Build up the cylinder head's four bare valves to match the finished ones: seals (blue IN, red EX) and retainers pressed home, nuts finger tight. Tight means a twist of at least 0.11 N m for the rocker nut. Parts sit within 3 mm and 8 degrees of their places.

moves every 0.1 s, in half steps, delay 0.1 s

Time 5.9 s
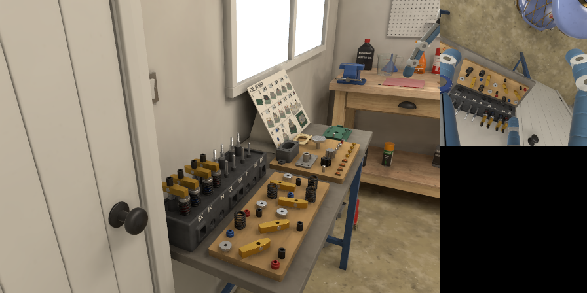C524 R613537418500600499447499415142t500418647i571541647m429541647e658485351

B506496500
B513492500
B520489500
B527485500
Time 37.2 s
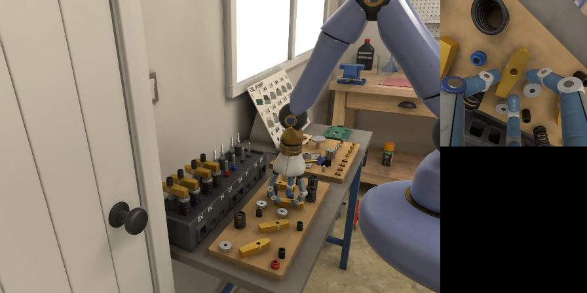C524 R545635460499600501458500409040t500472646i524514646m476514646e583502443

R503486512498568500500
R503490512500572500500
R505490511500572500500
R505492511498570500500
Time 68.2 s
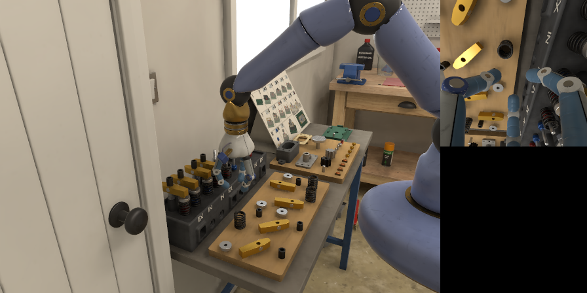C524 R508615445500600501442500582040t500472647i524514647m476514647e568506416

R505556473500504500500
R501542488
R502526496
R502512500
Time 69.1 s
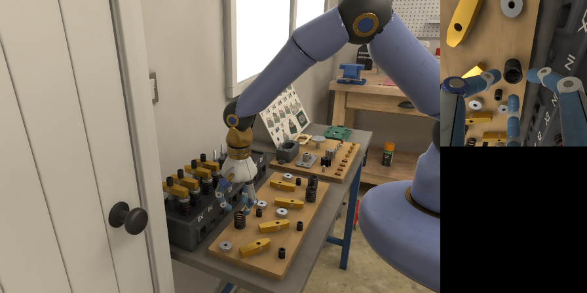C524 R509627440500600501445500583040t500472647i524514647m476514647e564510414

R502530500500500498500
R502526500
R500518500
R500508500
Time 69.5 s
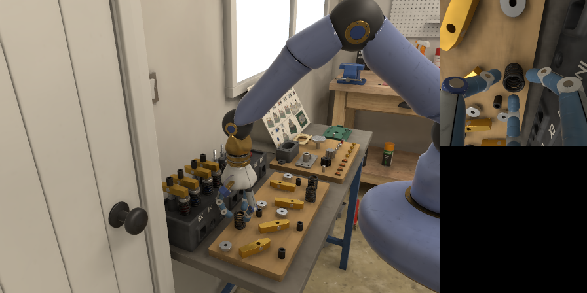C524 R509633440502600500445501583040t500472647i524514647m476514647e561514415

R500502500
hold
hold
Rt500506500i495497500m505497500
hold
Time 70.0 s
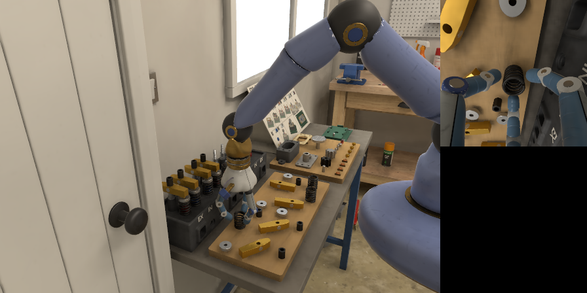C524 R509634440502600500445501583040t500472647i524514647m476514647e560514415

Rt500506500i495497500m505497500
Rt500504499i495497498m505497498
Rt500511495i486492493m514492493
Ri487493494m513493494
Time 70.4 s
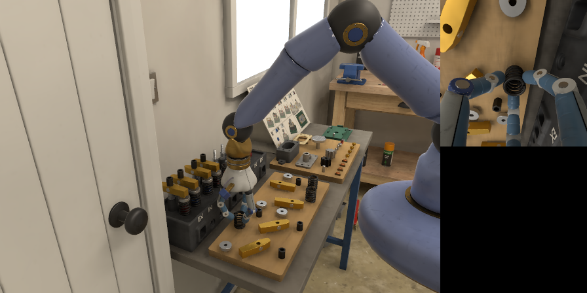C524 R509634440502600500445501583028t500478647i519511647m481511647e560514415

R500492500t500509496i489494495m510494495
R500482500i488493495m511494495
R501462508t500510496i487492494m513493494
R500438518500502500500i486492493m514492493
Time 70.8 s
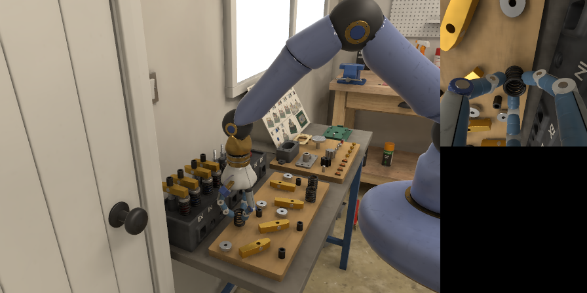C524 R509632440502600500444501583025t500480646i518511646m482510646e561513415

R499426540t500512495i485491492m515491492
R500430564t500513494i483491491m516491491
R498440585500502500500
R495450595m516491492
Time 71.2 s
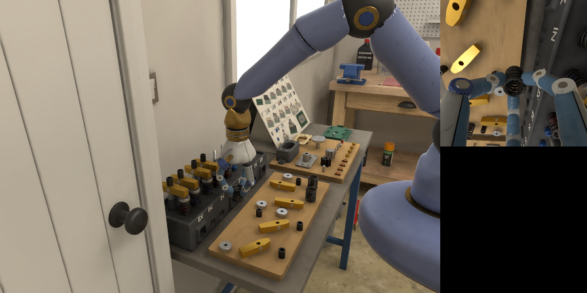C524 R509617450501600500445501584025t500480646i518510646m482510646e567508418

R496458601500502500500
R498462601
R498462601500502500500
R497462597502504500500
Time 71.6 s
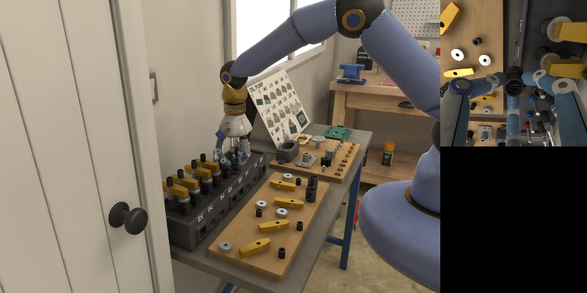C524 R508608471501600499446501584025t500480646i518510646m482510646e567509427

R497468593
R498476587
R498486569
R497500545500502500500
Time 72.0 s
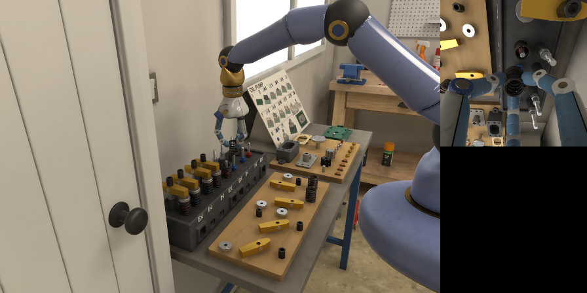C524 R508602492501600500448501585025t500480646i518511646m482510646e565515440

R498508520
R501504508
R500500502502500502500
hold
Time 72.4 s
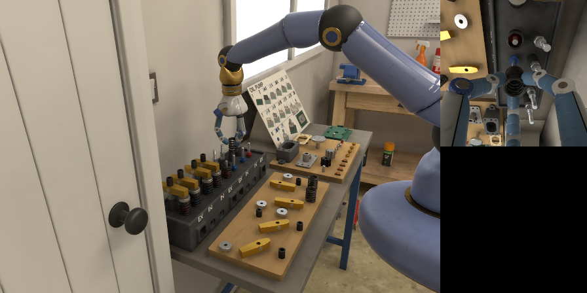C524 R508603495501600500449501586025t500480646i518511646m482510646e564517442

hold
R500506496
R501514494498500500500
R500518496
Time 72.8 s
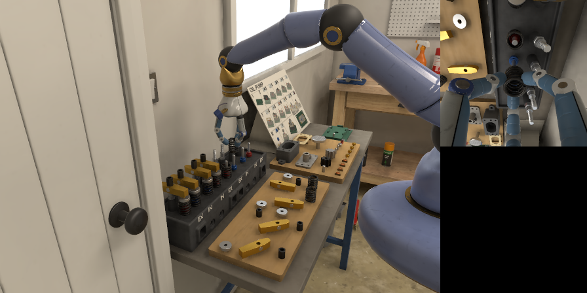C524 R507604494501600500449501586025t500480646i518511646m482510646e564517442

R500520500
R500526500
R500532500i484490491
R500540500500500502500e488514499
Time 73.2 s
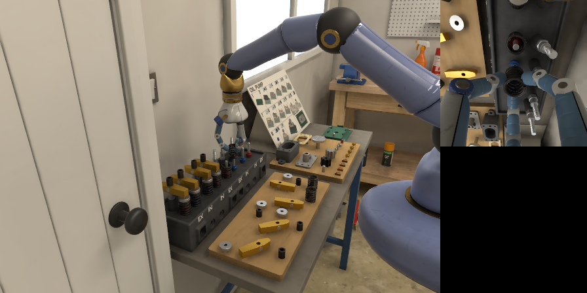C524 R507609494501600499449501586025t500480646i518511646m482510646e563518442

R502544500
R502538500
R500530500
R500522500i483490491m517491491
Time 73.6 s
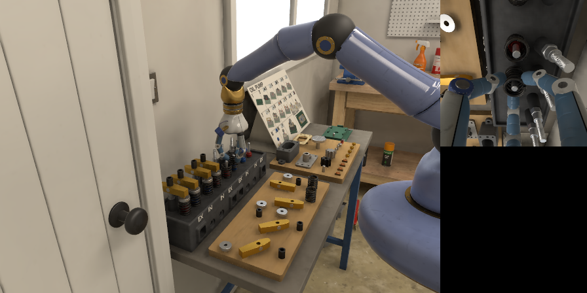C524 R508618494500600499449501586025t500480646i518510646m482510646e561521442

R500514500
hold
hold
hold
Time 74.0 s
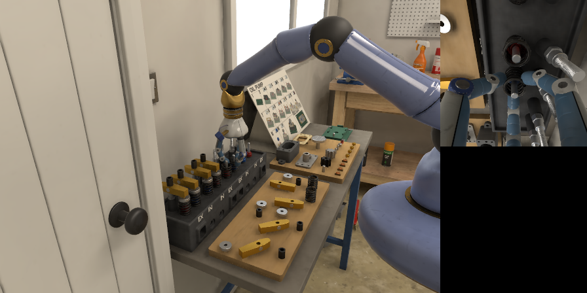C524 R507620494500600500449500586027t500479646i519511646m482511646e560523443

Rt500507497i491495496m509495496
Rt500499500i499500500m501500500
Ri501500500m499500500
R500502500t500498500i501501500m499501500
Rt500498500i501501500m498501500
Rt500497500i502501500m498501500
Rt500496500i504502500m496502500
Rt500496500
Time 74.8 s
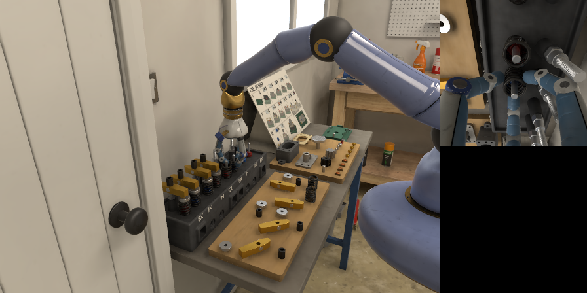C524 R507620494500600500449500586031t500477646i521512646m480512646e560523443

Rm497502500
Ri501501500
R500492500t500499500
R500482500
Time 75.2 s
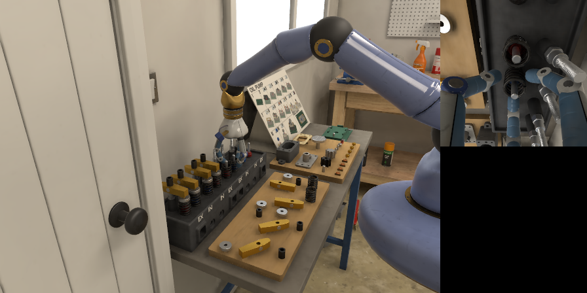C524 R507620494500600500449500586038t500473646i524513646m476514646e560523443

R510466499
R526448497500498500500
R552450494
R579470491
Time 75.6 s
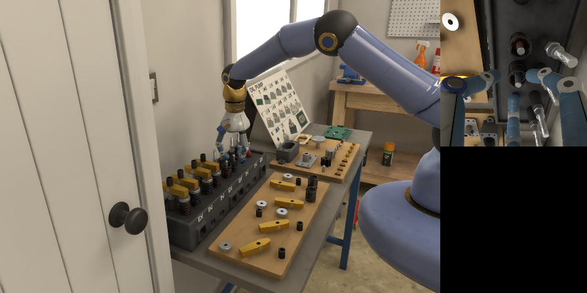C524 R510614494500600500448500585039t500472646i524514646m476514646e563518442

R597494488500498498500
R603510488
R603518488500498498500
R601520488
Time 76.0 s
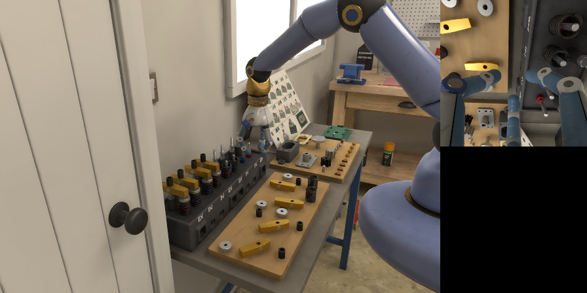C524 R529611491500600500447500585039t500472646i524514646m476514646e574506438

R601520488500498498500
R602520490
R597522488500498498500
R589526489
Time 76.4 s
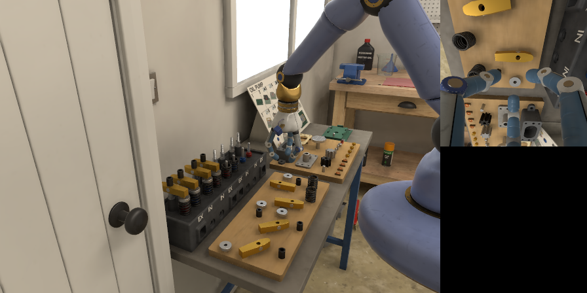C524 R550615489500600500446500584039t500472646i524514646m476514646e584499437

R577532491500498498500
R566538492
R546536495
R526532497
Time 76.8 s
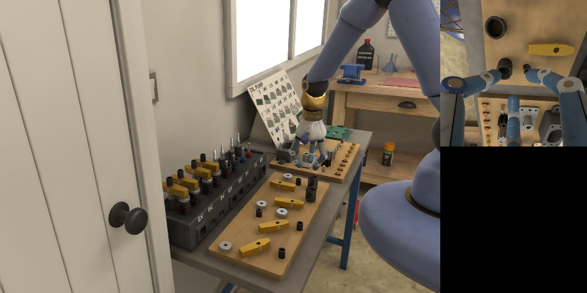C524 R567622486500600500445500583039t500472646i524514646m476514646e589497439

R510522499
hold
hold
hold
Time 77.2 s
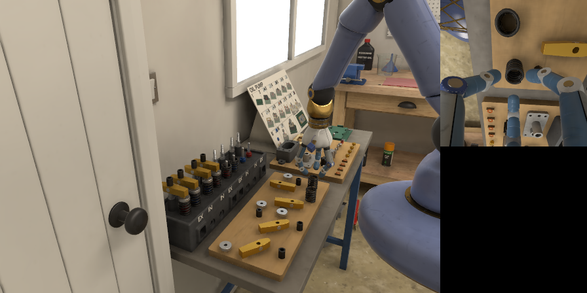C524 R571627486501600500445500583039t500472646i524514646m476514646e589498442

R498506502
R498516502
R498524502
R500528500
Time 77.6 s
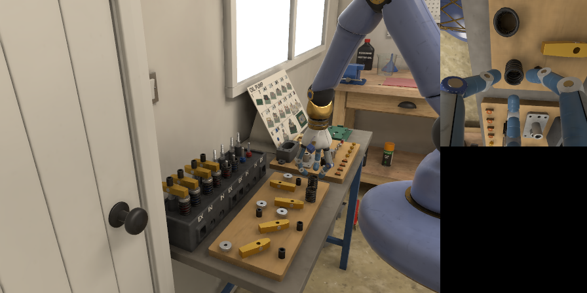C524 R571629486501600500445500583039t500472646i524514646m476514646e588499443

R500526500
R500520500
hold
R500502500
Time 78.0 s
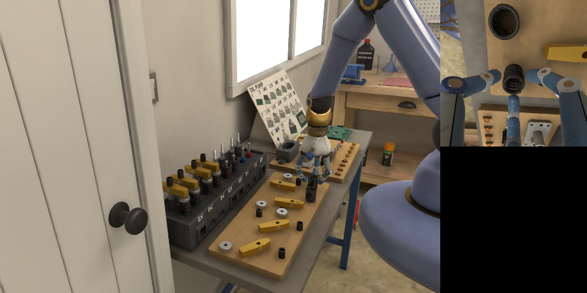C524 R571634486501600500445500583039t500472646i524514646m476514646e585502446

hold
hold
Rt500504500i496498500m504498500
hold
Ri496498500
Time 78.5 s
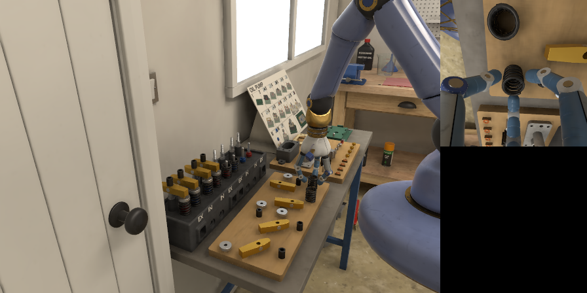C524 R571634486501600500445500583034t500475646i522512647m478513646e585502447

Rt500504500i496498500m504498500
Ri496498499m504498499
Rt500514494i482490491m517490491
Rt500524487i470483479m529483480
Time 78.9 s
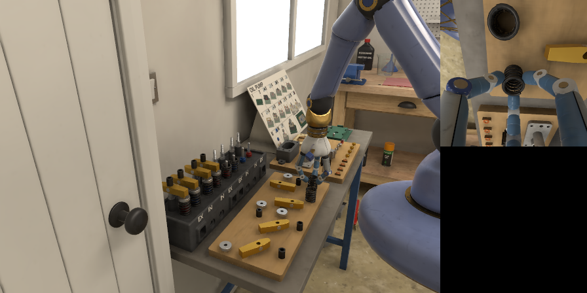C524 R571634486501600500445500583028t500478646i519511646m481511646e585502447

Rt500526485i468481476m531482477
R500492500t500524487i471482479m528483480e495498491
R500480500t500523487i473482480m527484481e500492484
R487466506500498500500i474482481
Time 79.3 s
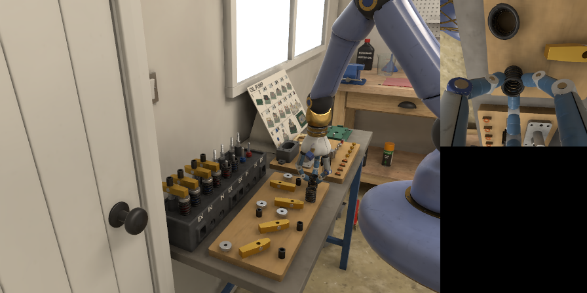C524 R570633486501600500445500583023t500479645i516511645m483510645e585502446

R463452514500494500500t500523488m527484482
R439446525500490498500
R419446530500486498500
R411450535500486500500
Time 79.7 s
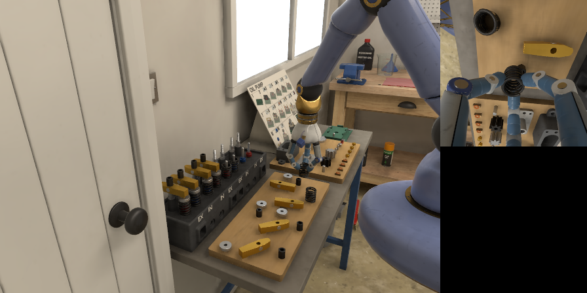C524 R561623490501600500441501580023t500479645i516511645m483510645e585500441

R411452535500486500500
R410452537500486500500
R408452537500486500500t500522488i475482482m526484483
R410454537500486502500
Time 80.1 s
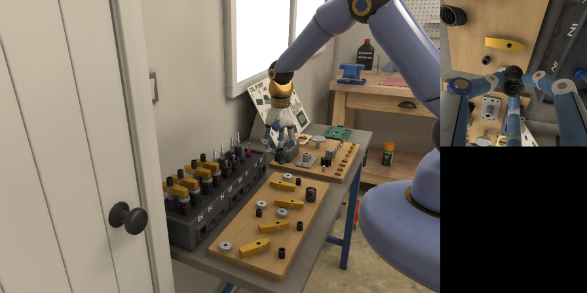C524 R539611499502600500431502573023t500479645i516511645m484510645e577505443

R413454534500486502500
R417460534502486502500
R423468531502486502500
R436482524500490502500
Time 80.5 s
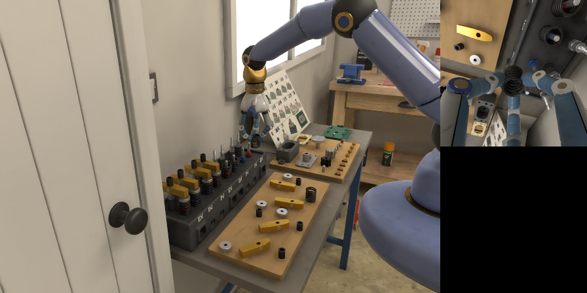C524 R524604505502600500425501566023t500479645i516510645m484510645e572511446

R459496515500494502500
R479504511i476481482m525484483
hold
hold
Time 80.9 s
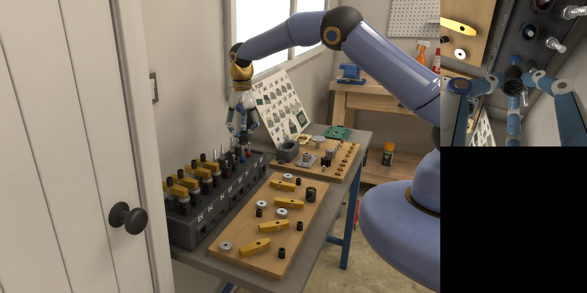C524 R516603508502600500422501563023t500479645i516510645m484510645e568518450

hold
R500506498498498498500
R498514500496498498500
R498518500496500498500
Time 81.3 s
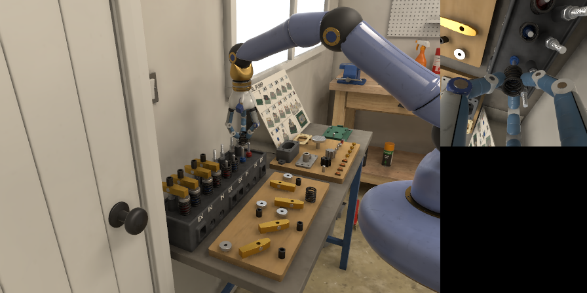C524 R516604508502600499422502562023t500479645i516510645m484510645e568519451

R500520500
R500526500
R500534500
R500540500
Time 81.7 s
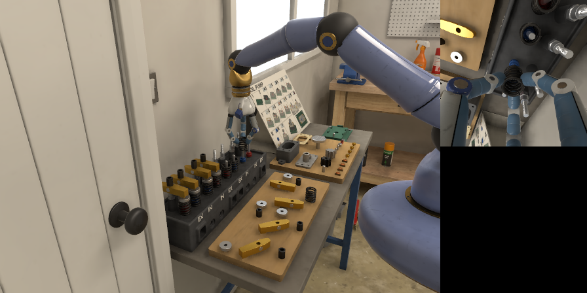C524 R515610508502600498422503563023t500479645i516510645m484510645e566522453

R500542500
R500538500
R500532500
R502522500
